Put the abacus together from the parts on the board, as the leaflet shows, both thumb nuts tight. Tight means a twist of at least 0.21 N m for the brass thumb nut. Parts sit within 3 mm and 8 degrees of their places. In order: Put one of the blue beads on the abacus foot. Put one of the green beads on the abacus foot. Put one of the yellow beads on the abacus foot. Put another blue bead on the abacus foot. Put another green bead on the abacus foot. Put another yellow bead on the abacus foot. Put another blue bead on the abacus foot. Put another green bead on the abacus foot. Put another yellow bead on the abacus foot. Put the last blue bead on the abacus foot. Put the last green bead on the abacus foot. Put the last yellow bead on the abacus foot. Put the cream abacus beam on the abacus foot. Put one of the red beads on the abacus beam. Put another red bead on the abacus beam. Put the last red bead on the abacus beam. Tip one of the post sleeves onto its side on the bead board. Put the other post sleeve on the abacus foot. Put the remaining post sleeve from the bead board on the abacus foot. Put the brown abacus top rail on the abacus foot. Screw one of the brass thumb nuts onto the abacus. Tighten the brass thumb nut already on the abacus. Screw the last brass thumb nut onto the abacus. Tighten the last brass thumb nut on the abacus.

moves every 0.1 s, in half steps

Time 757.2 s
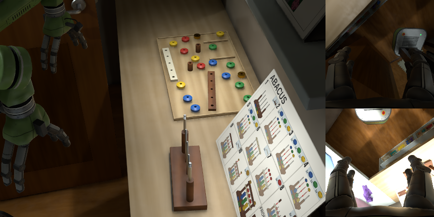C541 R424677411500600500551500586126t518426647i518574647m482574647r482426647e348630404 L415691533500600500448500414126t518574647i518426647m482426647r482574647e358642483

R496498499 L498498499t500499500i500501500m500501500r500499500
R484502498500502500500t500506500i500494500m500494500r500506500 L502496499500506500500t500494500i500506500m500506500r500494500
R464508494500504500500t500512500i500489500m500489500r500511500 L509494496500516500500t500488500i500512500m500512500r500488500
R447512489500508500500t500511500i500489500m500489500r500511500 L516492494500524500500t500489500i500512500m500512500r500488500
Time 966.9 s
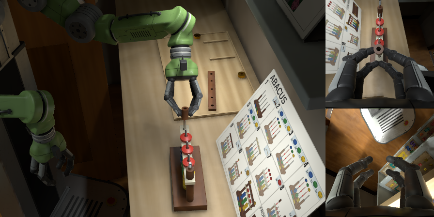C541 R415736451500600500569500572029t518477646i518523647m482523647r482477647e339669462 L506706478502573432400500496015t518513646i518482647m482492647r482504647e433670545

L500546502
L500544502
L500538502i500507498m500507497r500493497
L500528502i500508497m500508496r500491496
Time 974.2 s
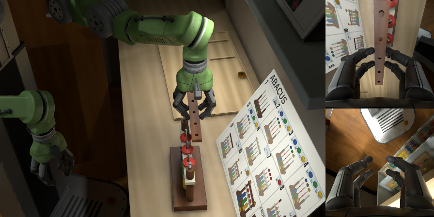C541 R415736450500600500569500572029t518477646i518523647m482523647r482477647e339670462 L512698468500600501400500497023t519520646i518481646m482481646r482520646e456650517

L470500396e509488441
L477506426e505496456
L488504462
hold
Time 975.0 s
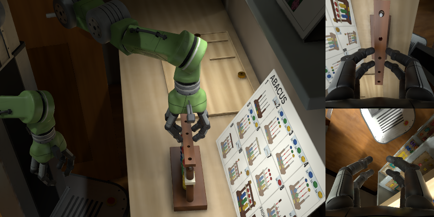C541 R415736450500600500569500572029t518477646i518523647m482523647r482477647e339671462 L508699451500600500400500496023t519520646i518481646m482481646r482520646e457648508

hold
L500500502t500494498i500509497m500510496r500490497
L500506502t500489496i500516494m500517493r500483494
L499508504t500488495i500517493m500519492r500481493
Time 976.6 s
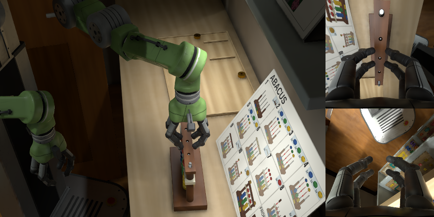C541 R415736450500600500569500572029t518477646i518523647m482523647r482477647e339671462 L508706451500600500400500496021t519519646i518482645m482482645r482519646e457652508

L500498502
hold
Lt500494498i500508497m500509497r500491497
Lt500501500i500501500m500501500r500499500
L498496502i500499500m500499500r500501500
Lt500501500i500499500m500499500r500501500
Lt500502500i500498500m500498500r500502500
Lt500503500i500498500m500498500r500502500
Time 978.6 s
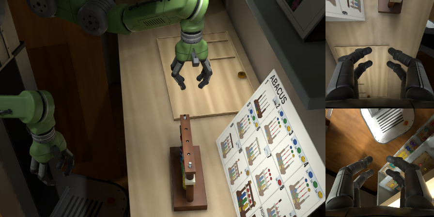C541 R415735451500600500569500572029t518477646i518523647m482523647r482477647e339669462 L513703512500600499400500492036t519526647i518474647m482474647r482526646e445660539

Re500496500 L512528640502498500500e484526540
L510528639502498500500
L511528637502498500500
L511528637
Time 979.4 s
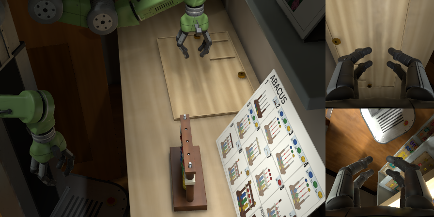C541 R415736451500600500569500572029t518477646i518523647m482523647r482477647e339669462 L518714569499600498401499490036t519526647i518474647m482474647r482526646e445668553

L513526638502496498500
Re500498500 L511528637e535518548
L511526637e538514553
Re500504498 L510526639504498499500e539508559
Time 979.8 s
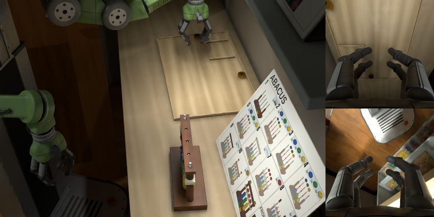C541 R415736451500600500569500572029t518477646i518523647m482523647r482477647e339669462 L521720597499600498401499488036t519526647i518474647m482474647r482526646e452671563

Re500500498 L511526637e540500565
Re500494498 L513524638502498498500e542492569
L511526637502498498500
L511528635
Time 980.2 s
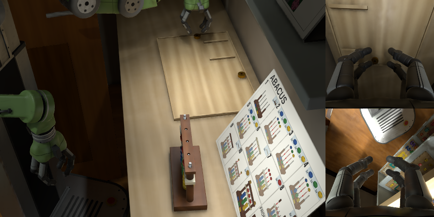C541 R415736451500600500569500572029t518477646i518523647m482523647r482477647e339669462 L523725625499600498401499487036t519526647i518474647m482474647r482526646e462669578

L508534613504498499500
L506546576
L500544538
L498524514
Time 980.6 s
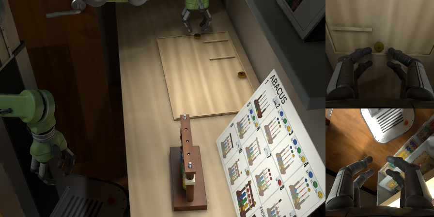C541 R415736451500600500569500572029t518477646i518523647m482523647r482477647e339669462 L524734640499600499401499486036t519526647i518474647m482474647r482526646e467664589

hold
hold
hold
hold
hold
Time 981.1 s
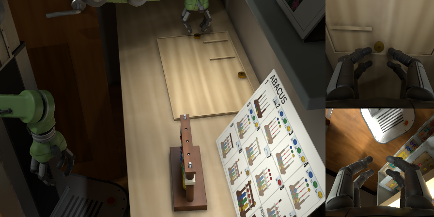C541 R415736451500600500569500572029t518477646i518523647m482523647r482477647e339669462 L524734640500600500401500486036t519526647i518474647m482474647r482526646e467665589

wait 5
L498498498
hold
hold
L498496498
hold
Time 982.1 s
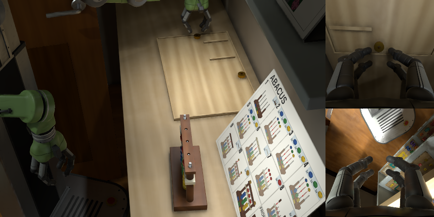C541 R415736451500600500569500572029t518477646i518523647m482523647r482477647e339669462 L524734639500600500401500486036t519526647i518474647m482474647r482526646e467665589

L498506498
L500522498
L500532498
L498534498
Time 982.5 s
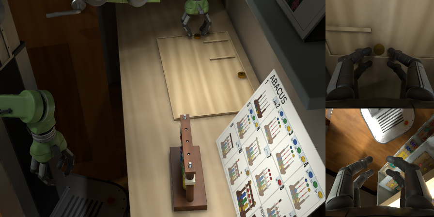C541 R415736451500600500569500572029t518477646i518523647m482523647r482477647e339669462 L524739639499600499401499486036t519526647i518474647m482474647r482526646e467665589

L498524500
L498512500
hold
hold
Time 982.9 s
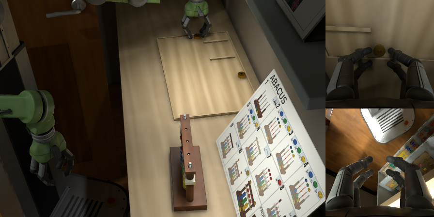C541 R415736451500600500569500572029t518477646i518523647m482523647r482477647e339669462 L525741639500600500401500486035t519526647i518475646m482474647r482526646e468665590

Li500499501
hold
Lt500501500
L498506498t500495500i500504501m500506500r500496501
hold
L498508498t500494500i500505500m500506500r500495500
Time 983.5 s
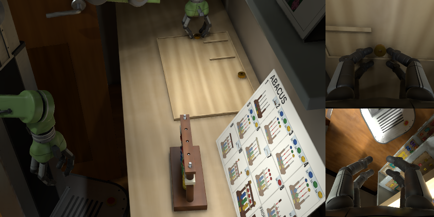C541 R415736451500600500569500572029t518477646i518523647m482523647r482477647e339669462 L525740639500600500401500486029t519522647i518477647m482479647r482523647e468665590

Lt500494500i500506500m500506500r500494500
Lt500494500m500506500r500494500
Lt500494500i500505500m500506500r500494500
Lt500499500i500501500m500506500r500494500
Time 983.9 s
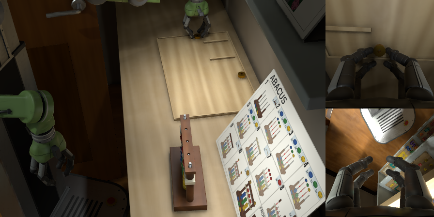C541 R415736451500600500569500572029t518477646i518523647m482523647r482477647e339669462 L525740639500600500401500486025t519519648i518478647m482485647r482517647e468665590

Lt500500499m500506499r500494499
Lm500506499r500494499
Lm500506500r500495500
L496494489502500500500r500495500
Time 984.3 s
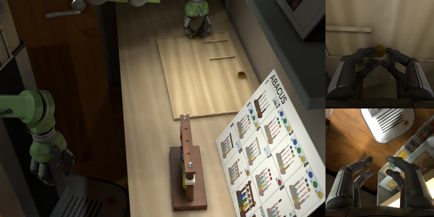C541 R415736451500600500569500572029t518477646i518523647m482523647r482477647e339669462 L525740639500600500401500486025t519520647i518479647m482492647r482510647e468665590

L496468477m500505500r500496500
L494450446500498500500r500495500
L491448405500496500500t500497499i500505498m500504498r500496498
L486458374500494500500t500492498i500512496m500511495r500490495
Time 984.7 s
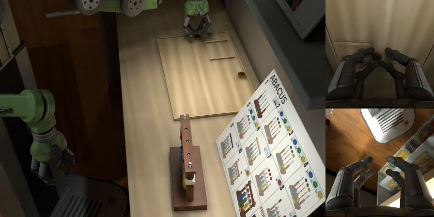C541 R415736451500600500569500572029t518477646i518523647m482523647r482477647e339669462 L524732626501600501401501484020t519518646i518482646m482494647r482507647e463670581

L485460364500492500500t500498500i500502500m500502499r500497499
L485464364498492502500t500497501i500502501m500501500r500497500
L485466364498494502500t500498501i500501502e462512435
L487466364498494502500t500496501i500503501
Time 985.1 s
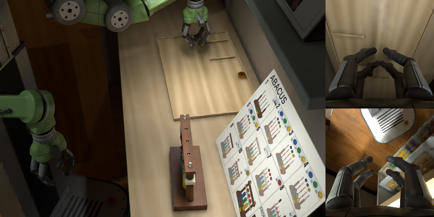C541 R415736451500600500569500572029t518477646i518523647m482523647r482477647e339669462 L521725598501600501402501479011t519513646i518486646m482494647r482507647e453674565

L487466364498494502500t500495500i500504500
L485464364498492502500t500495500i500505500
L485464364498492502500t500494500i500505500
L485464364498494502500t500495500i500505500
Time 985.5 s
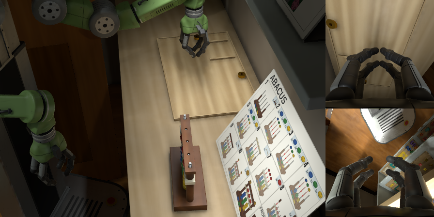C541 R415736451500600500569500572029t518477646i518523647m482523647r482477647e339669462 L518718570501600502403501474000t519507647i518491647m482493647r482507647e445672555

L487466364496494501500i500505500
L487466366498494502500t500497498i500505498m500507497r500493497e489480470
L487466364498492502500t500492496i500511495m500513494r500487494
L487466364498492502500t500496498i500505497m500508497r500492497
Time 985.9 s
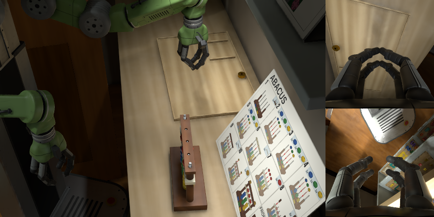C541 R415736451500600500569500572029t518477646i518523647m482523647r482477647e339669462 L516711542501600501405501469000t519505646i518493647m482494647r482506647e441668548

L487464364498492502500
L485466364498494502500i500505498e511474467
L485466364498494500500i500505498m500507497r500493497e518482464
L485470362498494500500e523482459
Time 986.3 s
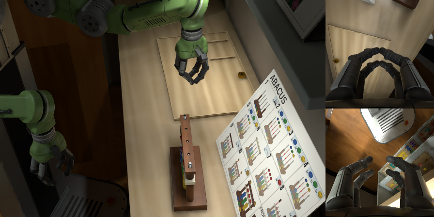C541 R415736451500600500569500572029t518477646i518523647m482523647r482477647e339669462 L513704514501600502406501465000t519505646i518493646m482494647r482506647e443663541

L487474362498492500500m500506497r500494497
L487478362496492501500t500497499
L485480362496494501500
L485484362498494500500i500504498
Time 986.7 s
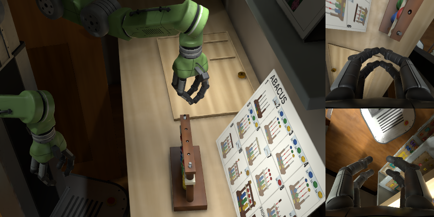C541 R415736451500600500569500572029t518477646i518523647m482523647r482477647e339668462 L511700486500600501408500461000t519505647i518493646m482494647r482506647e449657530

L486488360498494500500
L486490360498492500500m500505497
L486494360496492499500r500495497e527474417
L485496362496494497500t500498498e526474413
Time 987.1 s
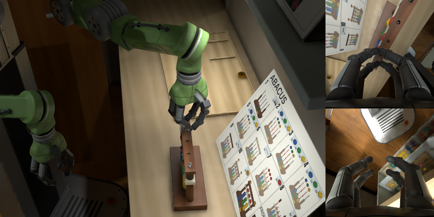C541 R415736450500600500569500572029t518477646i518523647m482523647r482477647e339669462 L508699457499600501410500456000t519505646i518492646m482494647r482506646e456650514

Re500504502 L485496362496494497500e525472409
Re500496502 L485496378496494497500r500495498e519474416
L489504405m500505498e515478433
Re500502502 L493506440e509488459
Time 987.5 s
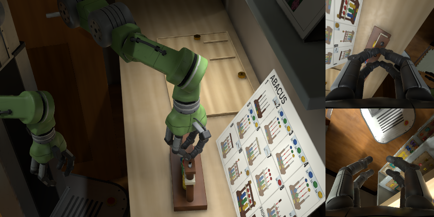C541 R415736450500600500569500572029t518477646i518523647m482523647r482477647e339669462 L506700434500600501412500453000t519506646i518493646m482494646r482506646e460644497

L496502475r500495498
hold
L497498504498500500500m500504498
Lm500505498r500496498
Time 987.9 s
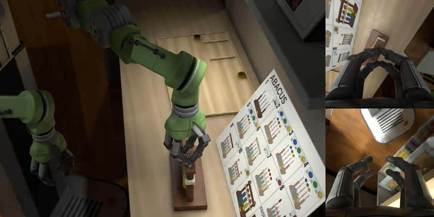C541 R415736450500600500569500572029t518477646i518523647m482523647r482477647e339669462 L506700432500600500412500453000t519506646i518493646m482494646r482506646e461643494

Lm500504498
hold
Lm500505498
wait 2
Lm500504498
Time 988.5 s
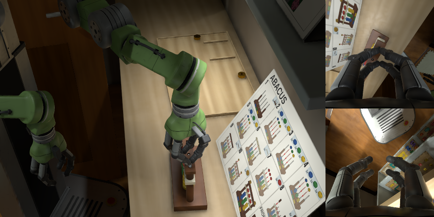C541 R415736450500600500569500572029t518477646i518523647m482523647r482477647e339669462 L506700432500600500412500453000t519506646i518493646m482494646r482506646e461643494

hold
L499500506
hold
hold
hold
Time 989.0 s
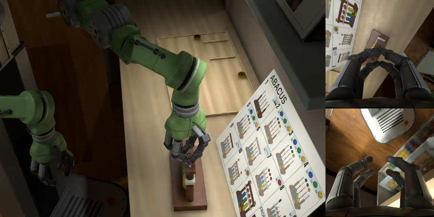C541 R415736450500600500569500572029t518477646i518523647m482523647r482477647e339669462 L506700433500600500412500453000t519506646i518493646m482494646r482506646e461644495

L502484527500494500500t500500499i500501499m500501499r500499499
L503472555500484500500t500509500i500493500m500491500r500509500
L507478594500474500500t500518501i500483501m500480501r500520501
L509494625500466500500t500519501i500481501m500479501r500521501
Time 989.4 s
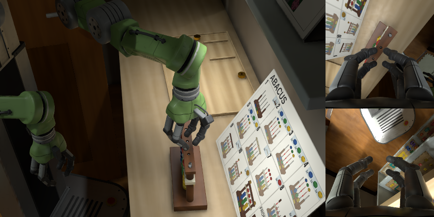C541 R415736450500600500569500572029t518477646i518523647m482523647r482477647e339669462 L507696446501600500418500442020t519518646i518483647m482482647r482518647e459645502

L512506642500460502500e475532593
L511510646502458502500m500494500r500506500e474530589
L512516644504460503500i500498500e470526584
L512518642504460501500e469526578
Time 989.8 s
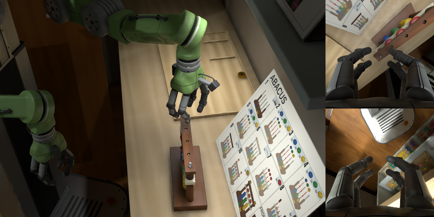C541 R415736451500600500569500572029t518477646i518523647m482523647r482477647e339669462 L510699475500600499438499422038t519527646i518473647m482472647r482528647e452651521

Re500500498 L512522642502460500500m500501500r500499500e470538572
L512524644502460502500e471540566
Re500502498 L512524642502458502500e471532558
Re500500498 L510526641502458500500e473532552
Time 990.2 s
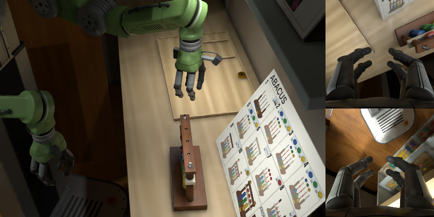C541 R415736451500600500569500572029t518477646i518523647m482523647r482477647e339669462 L512703504500600499463499407038t519527646i518473647m482473647r482527647e446659536

L510526641504460501500t500499500i500501500m500501500r500499500e474528547
Re500500500 L510528641504460501500e480526539
L512526642502460500500e486520536
L512526642502460500500
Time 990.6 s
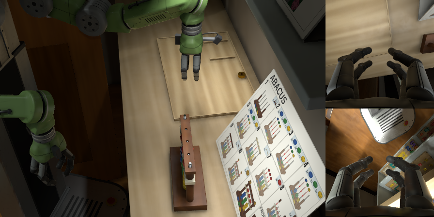C541 R415736451500600500569500572029t518477646i518523647m482523647r482477647e339669462 L514709533500600499491499400036t519526646i518474647m482474647r482526647e441664544

L510526641502460500500
L512524642502460500500
L512524640502458500500
L512526640502458500500
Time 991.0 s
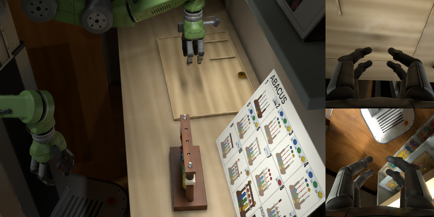C541 R415736451500600500569500572029t518477646i518523647m482523647r482477647e339669462 L517714561499600499520499402036t519526646i518474647m482474647r482526647e442666551

L512526642502460498500
Re500498500 L510524641504460499500e530514541
L510524641504460499500
L512524642502460498500
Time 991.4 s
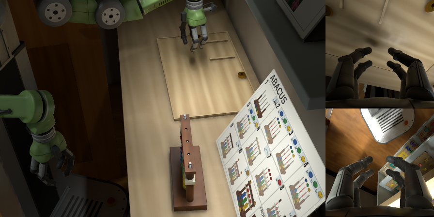C541 R415736451500600500569500572029t518477646i518523647m482523647r482477647e339669462 L519720590499600499546499411036t519526646i518474647m482474647r482526647e448667559

L512526642502460498500
L510524639504460499500
L510524639504460499500
Re500498498 L509526633502462498500e543490574
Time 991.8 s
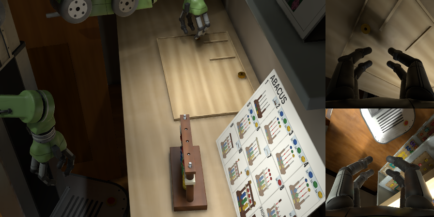C541 R415736451500600500569500572029t518477646i518523647m482523647r482477647e339669462 L522725619499600499569500428036t519526646i518474647m482474647r482526647e458665573

L506540600502472498500
L503550559504484499500
L500536524504492499500
hold
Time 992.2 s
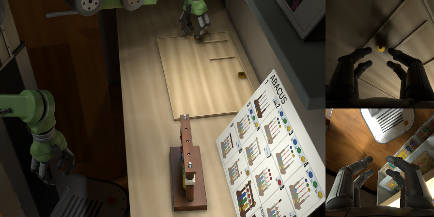C541 R415736451500600500569500572029t518477646i518523647m482523647r482477647e339669462 L522733630499600499577500436036t519526646i518474647m482474647r482526647e463665582

hold
hold
L498500500
hold
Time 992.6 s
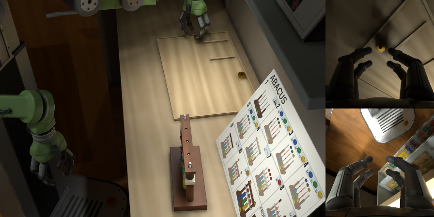C541 R415736451500600500569500572029t518477646i518523647m482523647r482477647e339669462 L522733630500600500577500436036t519526646i518474647m482474647r482526647e463665582

hold
hold
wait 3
L499498496
hold
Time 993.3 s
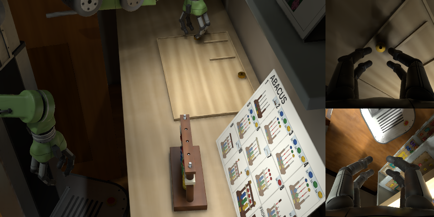C541 R415736451500600500569500572029t518477646i518523647m482523647r482477647e339669462 L522733630500600500577500436036t519526646i518474647m482474647r482526647e462665582

hold
hold
L499512496
L499526494
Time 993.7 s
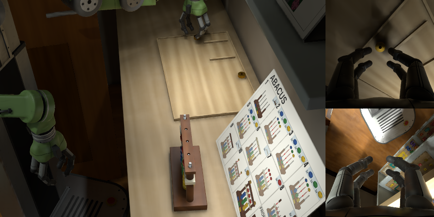C541 R415736451500600500569500572029t518477646i518523647m482523647r482477647e339669462 L522734630500600500577500436036t519526646i518474647m482474647r482526647e462666582

L497534493
L499528496
L498518498
hold
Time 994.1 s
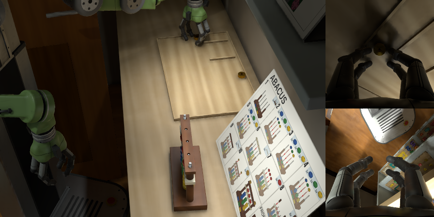C541 R415736451500600500569500572029t518477646i518523647m482523647r482477647e339669462 L522740629500600500577500436036t519526646i518474647m482474647r482526647e463667582

hold
hold
Lt500496500i500505500m500506500r500495500
hold
Lt500496500i500505500m500506500r500495500
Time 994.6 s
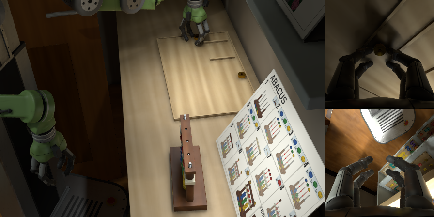C541 R415736451500600500569500572029t518477646i518523647m482523647r482477647e339669462 L522740629500600500577500436030t519523646i518477647m482477647r482523647e463667582

Lt500496500i500505500m500506500r500495500
Lt500496500i500505500m500506500r500495500
Lt500496500i500506500m500506500r500495500
Lt500501500i500500499m500506500r500495500
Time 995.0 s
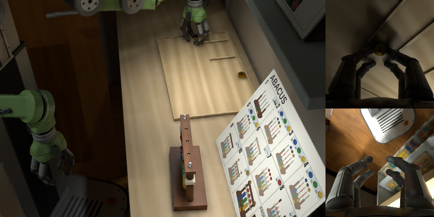C541 R415736451500600500569500572029t518477646i518523647m482523647r482477647e339669462 L522740629500600500577500436023t519520647i518481647m482484647r482518647e463667582

Lt500501500i500500499m500506500r500495500
Lm500506500r500495500
Lm500506500r500495500
Lm500506500r500495500
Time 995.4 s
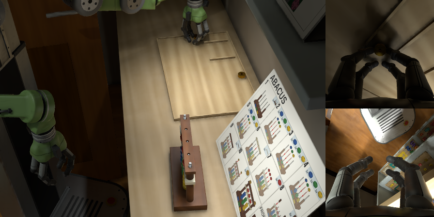C541 R415736451500600500569500572029t518477646i518523647m482523647r482477647e339669462 L522740629500600500577500436025t519521647i518480647m482491647r482512647e462667582

Lr500494500
Lr500494500
Lt500498499i500503499m500504498r500497498
Lt500493498i500509497m500510495r500492496
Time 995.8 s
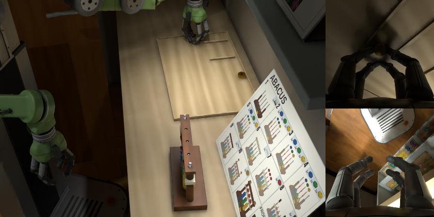C541 R415736451500600500569500572029t518477646i518523647m482523647r482477647e339669462 L522740629500600500577500436025t519521647i518480647m482494647r482507647e463667582

Lt500489497i500515495m500516492r500486493
Lt500488496i500517494m500517491r500484492
hold
Lm500517492r500484492
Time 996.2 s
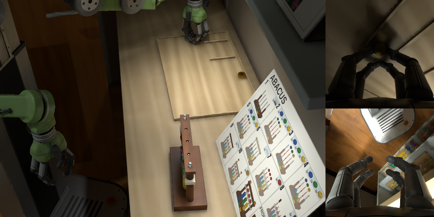C541 R415736451500600500569500572029t518477646i518523647m482523647r482477647e339669462 L522740629500600500577500436021t519519646i518482646m482496646r482507646e462667582

hold
hold
L497470483500504498500
L496446463500510498500
L492442422500518500500
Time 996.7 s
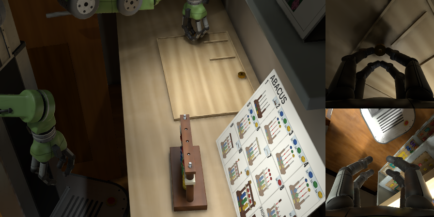C541 R415736451500600500569500572029t518477646i518523647m482523647r482477647e339669462 L522734624501600500574500432021t519519646i518482646m482496647r482507646e460667579

L488452385500524500500
L485460364500530500500
L486462360500532502500e456510432
L486464360497530504500e459508441
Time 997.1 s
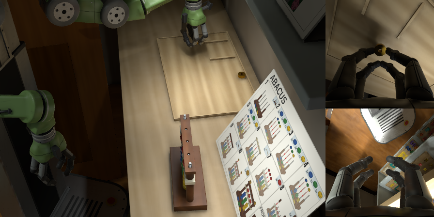C541 R415736451500600500569500572029t518477646i518523647m482523647r482477647e339669462 L519725597501600501558500419021t519519646i518482646m482496647r482507646e451670564

Re500498502 L485464362498530502500e462498447
L485464362498530502500
L486464360498530502500
L486464360498530502500
